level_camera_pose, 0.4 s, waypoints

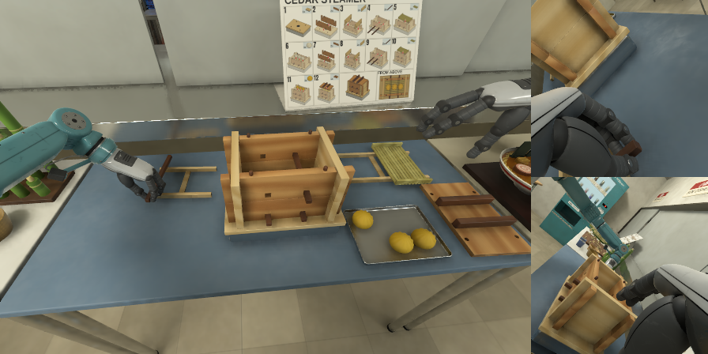R 339 241 340, -40 91 4, -91 -41 9, 96, tips 15 -12 123, 24 101 126, 7 106 126. L -309 454 392, -1 100 0, -100 -1 -2, 7, tips 15 -37 124, 24 -58 126, 7 -59 125. Base. Head -5 45. Camera 498, 0 70 71, 100 0 0
R585560335460591504409459509096t500500500i500500500m500500500 L423613348499600500400499498007t500500500i500500500m500500500 B500500500 E500500

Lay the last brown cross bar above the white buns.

Ri500504499 L426592343500600500400500497000t502487496i499507498m499506497
